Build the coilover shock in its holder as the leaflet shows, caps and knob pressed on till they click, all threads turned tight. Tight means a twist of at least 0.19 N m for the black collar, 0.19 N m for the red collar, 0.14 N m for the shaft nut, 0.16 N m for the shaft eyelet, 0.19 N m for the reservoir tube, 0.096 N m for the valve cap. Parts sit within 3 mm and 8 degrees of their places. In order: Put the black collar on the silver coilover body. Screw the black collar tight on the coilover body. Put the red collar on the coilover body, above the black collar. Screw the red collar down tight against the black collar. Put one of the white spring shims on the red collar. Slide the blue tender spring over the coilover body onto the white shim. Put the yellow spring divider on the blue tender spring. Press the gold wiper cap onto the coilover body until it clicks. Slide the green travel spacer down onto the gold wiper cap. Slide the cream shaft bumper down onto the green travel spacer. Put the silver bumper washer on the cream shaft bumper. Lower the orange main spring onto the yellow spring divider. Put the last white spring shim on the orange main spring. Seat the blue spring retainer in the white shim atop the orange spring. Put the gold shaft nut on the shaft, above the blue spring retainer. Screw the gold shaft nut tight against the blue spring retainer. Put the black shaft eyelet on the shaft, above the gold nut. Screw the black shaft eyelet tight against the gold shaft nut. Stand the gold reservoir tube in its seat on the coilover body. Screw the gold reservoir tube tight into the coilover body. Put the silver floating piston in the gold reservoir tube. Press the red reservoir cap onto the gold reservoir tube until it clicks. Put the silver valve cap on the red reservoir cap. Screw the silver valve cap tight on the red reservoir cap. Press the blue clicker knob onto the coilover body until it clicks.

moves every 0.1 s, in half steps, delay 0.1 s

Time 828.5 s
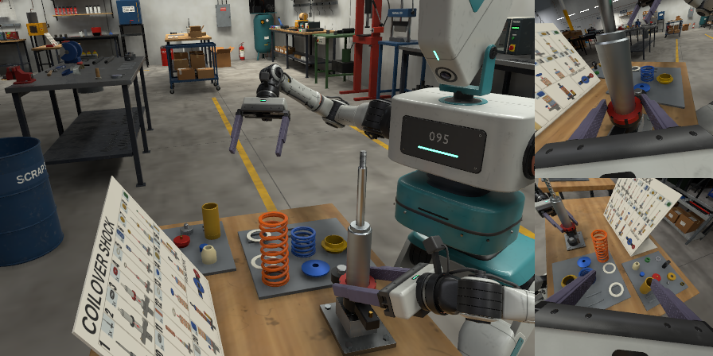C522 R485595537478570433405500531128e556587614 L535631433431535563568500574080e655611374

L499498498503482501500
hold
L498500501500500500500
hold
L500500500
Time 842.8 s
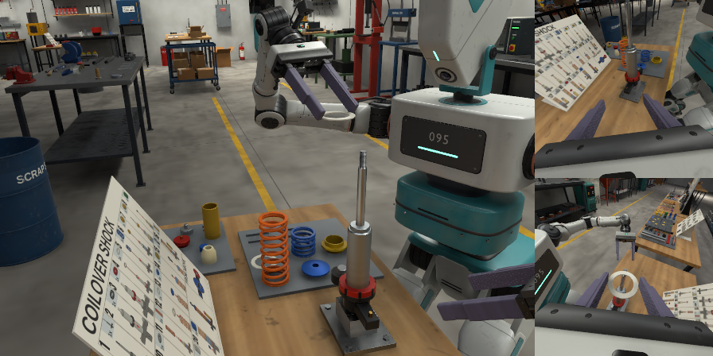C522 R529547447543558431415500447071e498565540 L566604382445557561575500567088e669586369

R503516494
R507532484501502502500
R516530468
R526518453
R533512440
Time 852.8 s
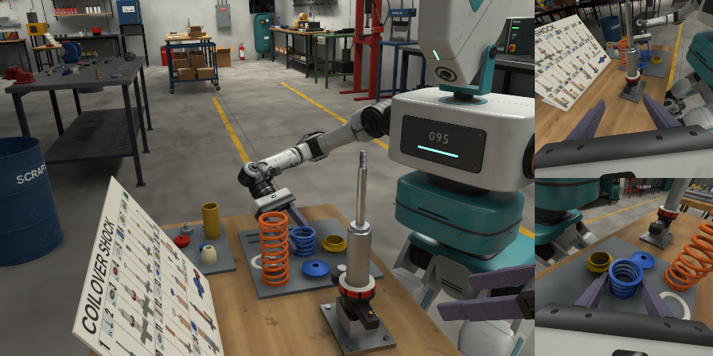C522 R518652503555557439426500433068e536611595 L566604382445557561575500567088e669586369

hold
hold
R500476500500500500490
R501446497
R502418483500502500500
R503400469
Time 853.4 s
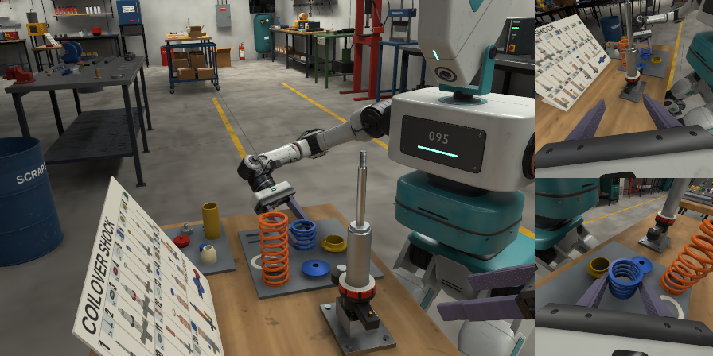C522 R518639501554558439425500434068e534607596 L566604382445557561575500567088e669586369

R504388454499504498500
R506384441499506498500
R506382437497506499500
R505382435497506499500
R506382434497508499500
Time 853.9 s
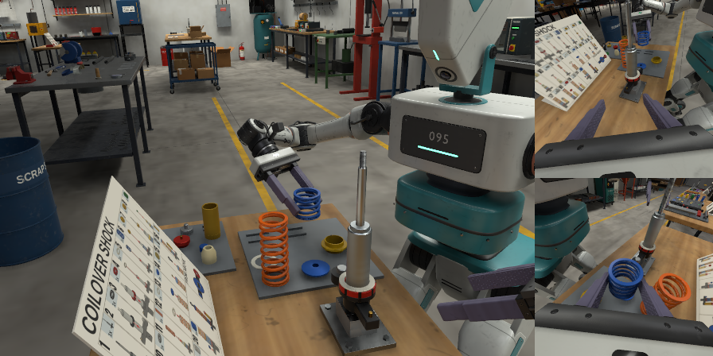C522 R520608485551558437422501437068e521600589 L566604382445557561575500567088e669586369

R506382434497508499500
R505382435497506499500
R505382435497506499500
R511384434497506499500
R518386435497508499500
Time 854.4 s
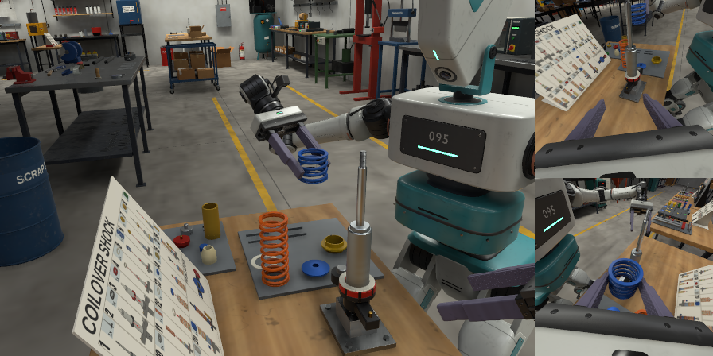C522 R522580469548558434419501442068e504593564 L566604382445557561575500567088e669586369

R526390432497508499500
R534396430498506501500
R542406428497506499500
R544422424497506499500
R541452415
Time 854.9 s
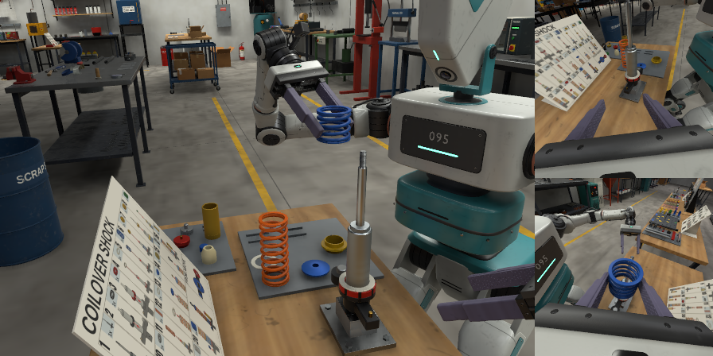C522 R532553449544558432416501446068e498575539 L566604382445557561575500567088e669586369

R534478407
R524498417
R516514436
R509536463
R502558483
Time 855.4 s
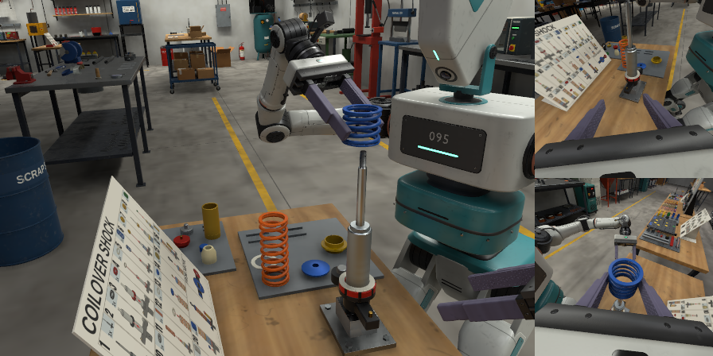C522 R538556429544558431415500447068e499572524 L566604382445557561575500567088e669586369

R500586496
R500608500
R498610501
R499600503500500500500
R501576502
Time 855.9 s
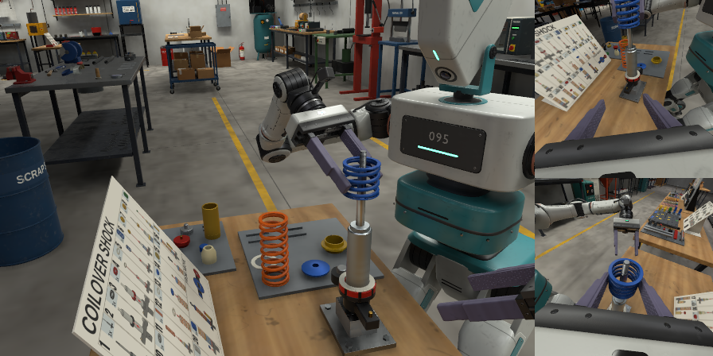C522 R538584429543557430415500447068e500591533 L566604382445557561575500567088e669586369

R501550502
R500526500
hold
hold
hold
hold
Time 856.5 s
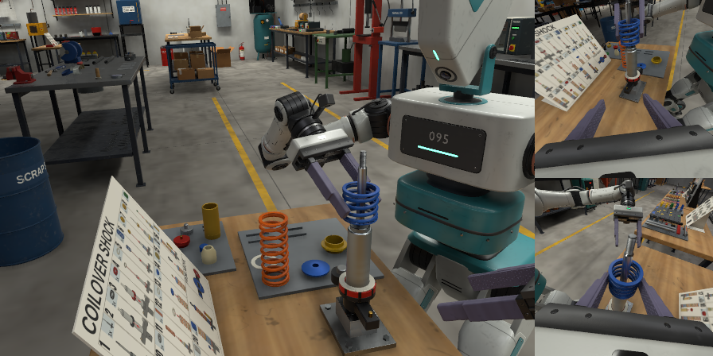C522 R538589429543558431415500447068e501595535 L566604382445557561575500567088e669586369

R501514502
R502530503
R499538503
R498538501
R500552500
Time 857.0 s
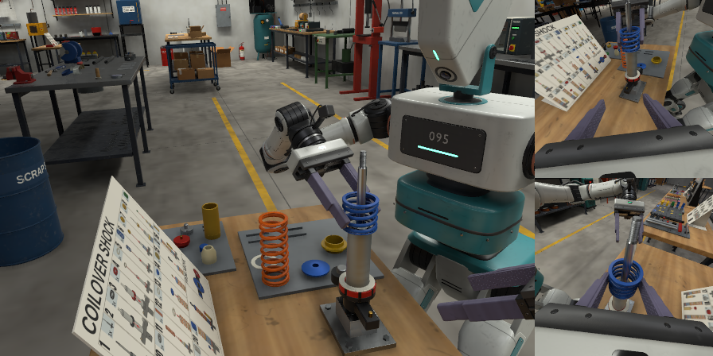C522 R538597429543557431415500447068e502599538 L566604382445557561575500567088e669586369

R501568502
R500582500
R500588500
R500578500
R498560501e518534515
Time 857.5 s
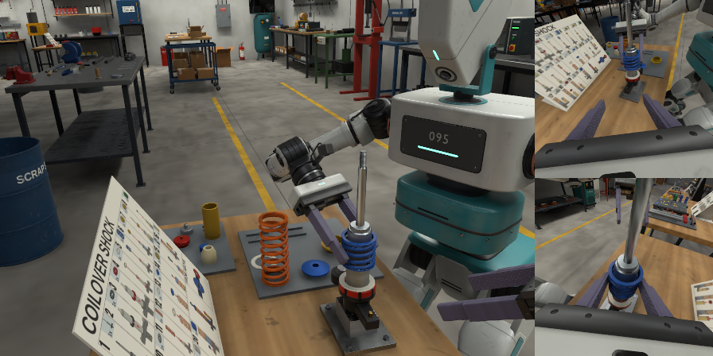C522 R539618429543557431415500447068e506609544 L566604382445557561575500567088e669586369

R501542502
R500526500
R500510500
hold
hold
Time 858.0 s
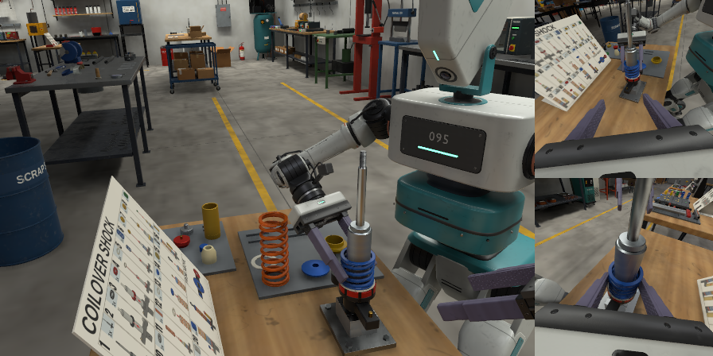C522 R539625429543558431415500447068e508613546 L566604382445557561575500567088e669586369

hold
R500500500500500500514
hold
hold
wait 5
R489496520
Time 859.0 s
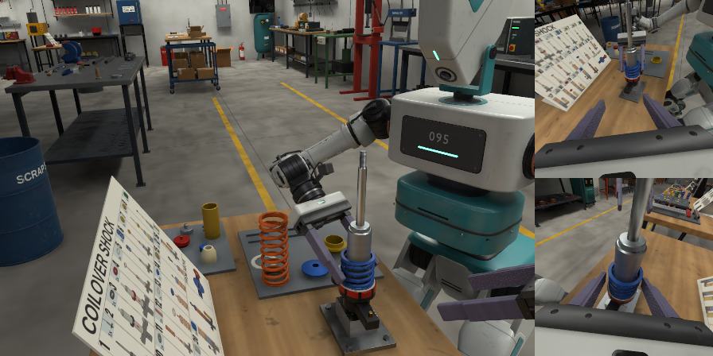C522 R539625429543558431415500447082e508613546 L566604382445557561575500567088e669586369

R475488542
R469478554497500499500
R469470559496498498500
R478450554495496496500
R493430545492494493503
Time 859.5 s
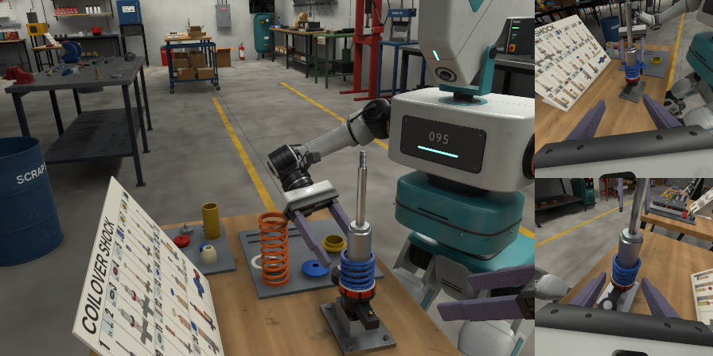C522 R531617443545555430416500446082e509609559 L566604382445557561575500567088e669586369

R504408544486492492500
R507394544484490488505
R508386546483490487500
R506388547484490488507
R506402547484492488500
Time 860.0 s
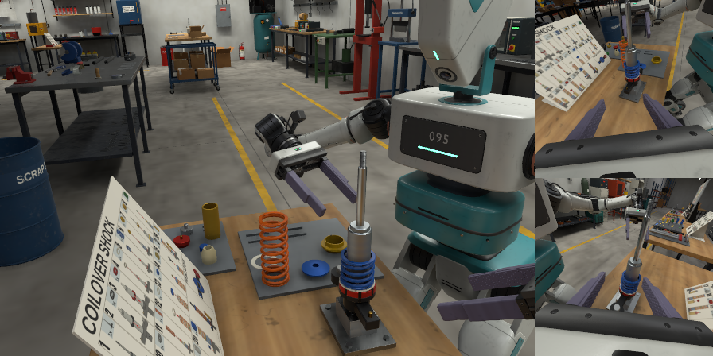C522 R533589455555540427420500440089e508602567 L566604382445557561575500567088e669586369

R504422548487492489500
R503452554490494490500
R501482559491496492500
R498518565493498495500
R493544568495498496500e557488587
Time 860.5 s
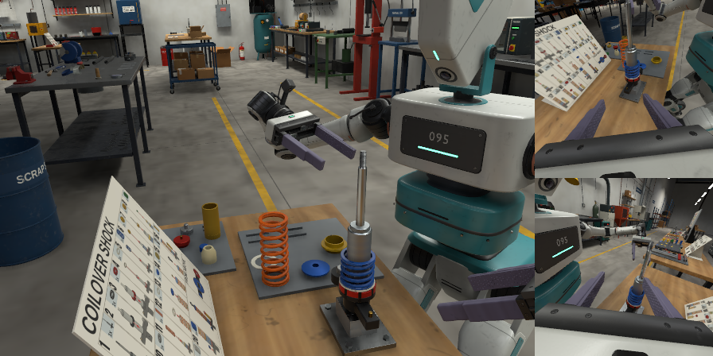C522 R533579471560528425422499437089e515600580 L566604382445557561575500567088e669586369

R495558565
R499564558503500501500e555506556
R499570556505500504500e554548527
R502584561508498507500e558558518
R507600565515496510500e560546521
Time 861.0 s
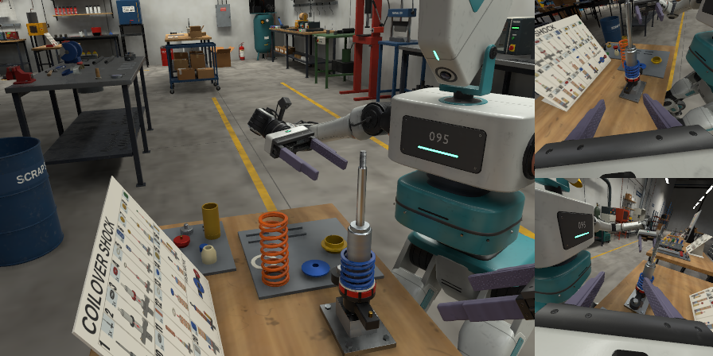C522 R532597488560530426423499437089e531606594 L566604382445557561575500567088e670586369

R511608565520496514500e557530523
R514612561524496518500e553510528
R515612556525494520500e547502526
R516608548522494518500e545506518
R516598528516496512500
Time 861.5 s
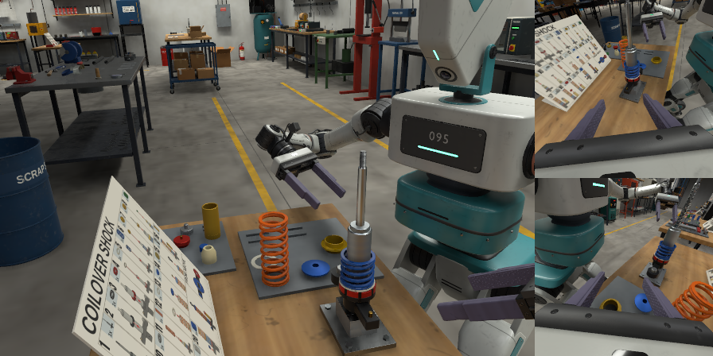C522 R536623503557550435425500434089e546612601 L566604382445557561575500567088e669586369

R517586509511498507500
R514564497
R511544491
R506524494501500502500
hold
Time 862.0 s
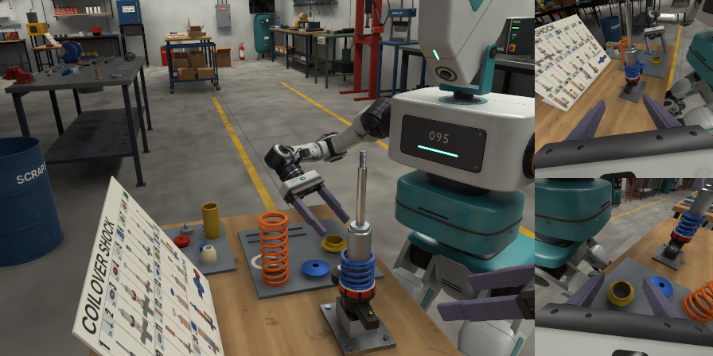C522 R540641504555557439426500433089e551615601 L566604382445557561575500567088e670585369

R500500500
hold
hold
R498522501
R499544503
R499550503
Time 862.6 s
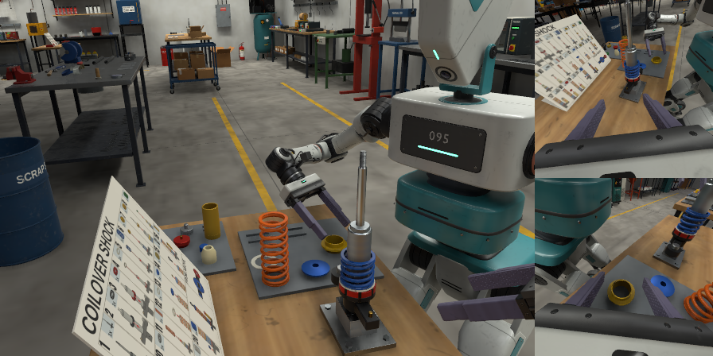C522 R540646504555557439426500433089e552616601 L566604382445557561575500567088e670585369

R500544500
R500526500
hold
hold
R500500500501500502473
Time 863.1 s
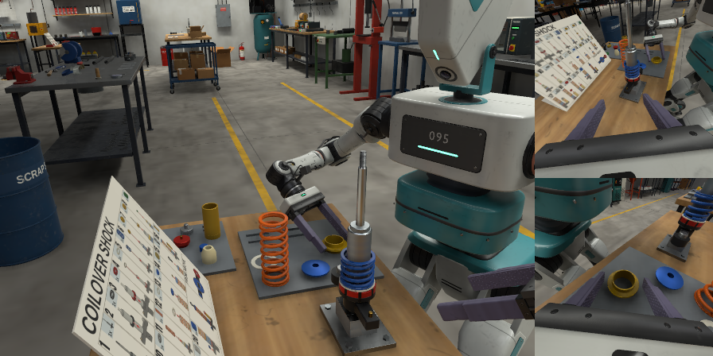C522 R540652504555557439426500433089e554617600 L566604382445557561575500567088e670585369

hold
hold
hold
hold
hold
